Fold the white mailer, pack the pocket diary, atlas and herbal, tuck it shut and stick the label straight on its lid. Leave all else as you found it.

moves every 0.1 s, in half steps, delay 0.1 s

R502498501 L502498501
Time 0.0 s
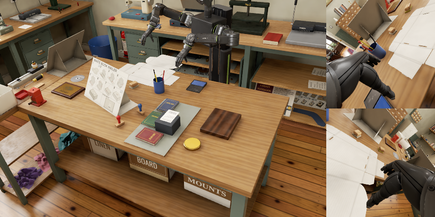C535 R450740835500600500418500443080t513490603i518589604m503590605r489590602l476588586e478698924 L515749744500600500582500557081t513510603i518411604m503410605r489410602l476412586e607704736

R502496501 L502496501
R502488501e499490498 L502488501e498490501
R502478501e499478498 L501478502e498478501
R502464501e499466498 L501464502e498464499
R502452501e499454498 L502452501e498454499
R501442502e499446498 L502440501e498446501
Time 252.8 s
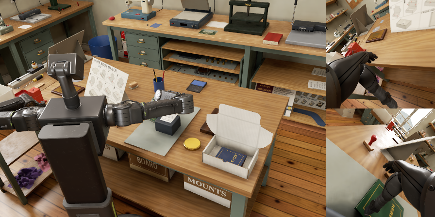C535 R455770620497600502415497552080t512476596i517602596m503601598r490600596l477598578e504703546 L294753612519598501517498401081t513525595i517397596m503396596r489395593l476400576e253693524

R579480548
R573484526
R551490512e499494504
hold
R511498501
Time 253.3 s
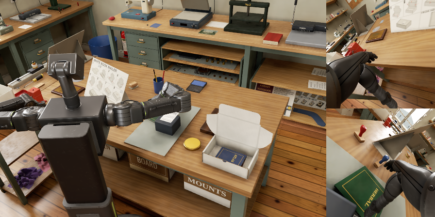C535 R468767628498600501415498552080t513475595i517603595m503604596r490604593l476600576e503703548 L294753612519598501517498401081t513525595i517397596m503396596r489395593l476400576e253694524

hold
hold
hold
R505510497500510500500
R509522496500518500500
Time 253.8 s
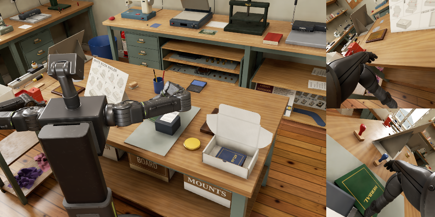C535 R469768628499600501415498553080t513475595i517603595m503604596r490604593l476600576e504702548 L294753612519598501517498401081t513525595i517397596m503396596r489395593l476400576e253694524

R514536492500528500500
R516544492500534500500
R514548492500530500500
R509548496500522500500
R505544497500514500500
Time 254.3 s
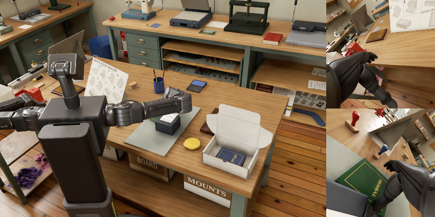C535 R471776627499600501427498568080t513475595i517603595m503604596r490604593l476600576e504704546 L294753612519598501517498401081t513525595i517397596m503396596r489395593l476400576e253694524

R501538498
R501526498
hold
hold
hold
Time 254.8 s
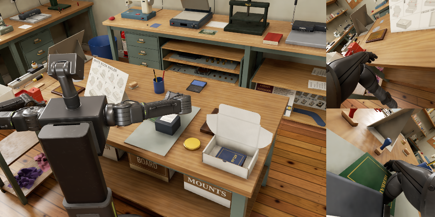C535 R472781627499600501429498570080t513475595i517603595m503604596r490604593l476600576e504706547 L294753612519598501517498401081t513525595i517397596m503396596r489395593l476400576e253694524

hold
Rt500505503i500496503m500496503r500494504l500495505
hold
Rt500504503i500496503m500496503r500494504
Rt500502502i500496503m500496503r500495503l500495503
Ri500496503m500496503r500495503l500495504
Rt500502501i501500500m500495503r499500500
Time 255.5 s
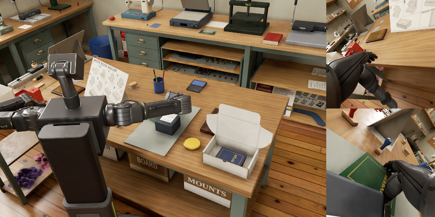C535 R472781627499600501429498570080t513480598i517599599m503599600r490597598l476593582e504706547 L294753612519598501517498401081t513525595i517397596m503396596r489395593l476400576e253694524

Rt500504502i500501499m500495503r500501499l500496503
Rm500494503l501495503
Rt500504502m500493503l501495503
Rt500505502m500493503
Rt500501501m500492503
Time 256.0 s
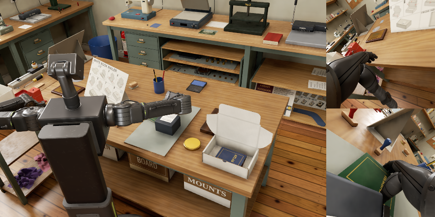C535 R472781628499600502429498570080t512483600i517599598m503597603r490597598l477586587e504706546 L294753612519598501517498401081t513525595i517397596m503396596r489395593l476400576e253694524

Rt500505502i500498501m500496501l500503498
Rt500512503i500495502m500494500r500499500
Rt500520505i500491504m500493501r500498501
Rt500520504m500491501
Ri500492503
Rm500490502r500498501
hold
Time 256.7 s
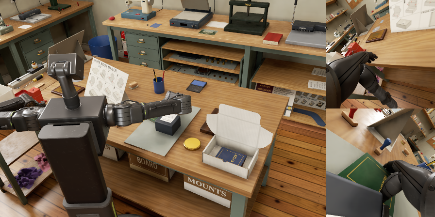C535 R472781627499600501429498570080t513487601i517597599m503596602r490597598l477587586e504706546 L294753612519598501517498401081t513525595i517397596m503396596r489395593l476400576e253694524

hold
hold
R501504496
hold
hold
hold
hold
hold
hold
hold
hold
hold
hold
Rt499517504m501490503r500498501
hold
hold
R499504498
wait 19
Rt500516504m500489502r500497501
hold
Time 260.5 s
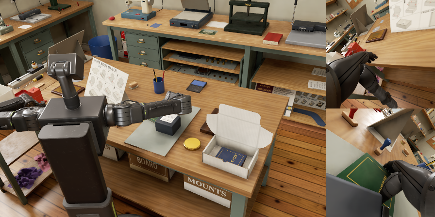C535 R472781627499600502429498570080t512486601i517596599m503595603r490596599l477588586e504706546 L294753612519598501517498401081t513525595i517397596m503396596r489395593l476400576e253694524

hold
R499486502
R496466507
R492438519
R490416525
R490394525e501462510
R493382512
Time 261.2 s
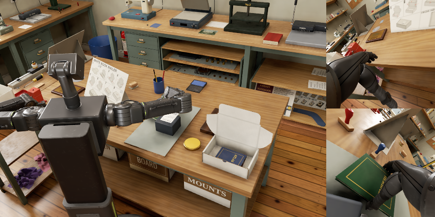C535 R471770631499600501429499570080t513486601i517596600m503595603r490596599l477588586e504702547 L294753612519598501517498401081t513525595i517397596m503396596r489395593l476400576e253693524

R493396475502506501500
R496424431502514501500
R498456391503522503500
R500480366503526503500
R505494354503530503500
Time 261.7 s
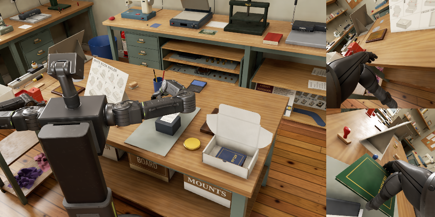C535 R470755619499600503436497577080t513486601i517596600m503595603r490596599l477588586e510696532 L294753612519598501517498401081t513525595i517397596m503396596r489395593l476400576e253693524

R509502351503532503500
R515504351503532503500e505476344
R521504352501534504500e491476341
R532504353501534504500t498517504i499494502m501490502r500499501e475476335
R539504355501536504500
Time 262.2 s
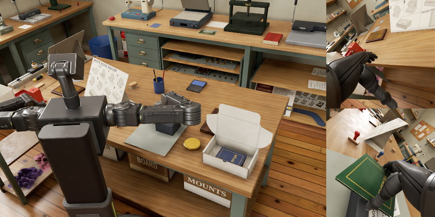C535 R473756590498600506455494589080t513486601i517596600m503595603r490596599l477588586e510691501 L294753612519598501517498401081t513525595i517397596m503396596r489395593l476400576e253693524

R550506359501536504500
R557506361501538502500r500497501
R568506366500538500500e421452357
R578504372500540500500e414454376
R588504380500540500500e414456392
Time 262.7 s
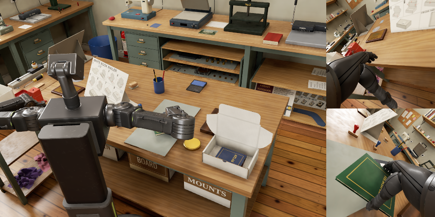C535 R485757564499600508479492597080t512486601i517596600m503595603r490596599l477588586e497683472 L294753612519598501517498401081t513525595i517397596m503396596r489395593l476400576e253693525

R596504386500540500500e417468410
R605504394498540501500
R610506401498538501500t500517504e437492442
R616506408498538501500e449496455
R620504415498538499500e466494474
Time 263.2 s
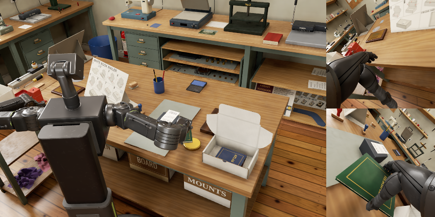C535 R505758543500600508505492600080t512486601i517596600m503595603r490596599l477588586e483680457 L294753612519598501517498401081t513525595i517397596m503396596r489395593l476400576e253693525

R627504423498538499500e482500486
R631502431496538499500e497508497
R634504436496536499500e507516502
R636502442496536501500e517520510
R637504448496534501500
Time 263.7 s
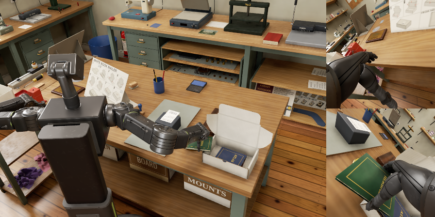C535 R530759529501600506530494595080t512486601i517596600m503595603r490596599l477588586e481682455 L294753612519598501517498401081t513525595i517397596m503396596r489395593l476400576e253694524

R641502453496534501500
R643502461496534499500
R640502465496532499500
R623502472496528499500
R600500480496522499500
